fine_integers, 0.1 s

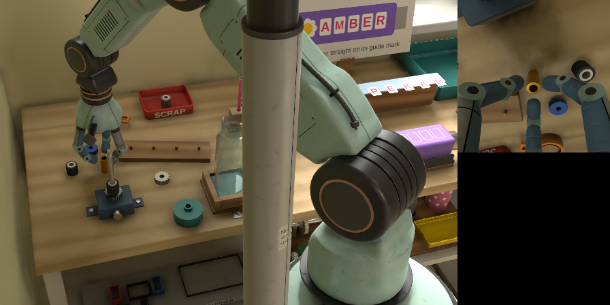R 525 157 45, 0 0 -100, 91 41 0, 26, tips 0 -22 146, 18 10 146, -18 10 146. Base. Camera -378 503 889, 60 -45 -66, -56 -83 5
52492,15661,4512,-17050,-26382,-51,2598,0,-2162,14595,1767,1029,14575,-1812,1043,14560,0,0,0

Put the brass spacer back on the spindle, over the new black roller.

52498,15662,3112,-17058,-26388,-67,2349,0,-2020,14605,1598,921,14543,-1627,914,14532,3,-12,-2
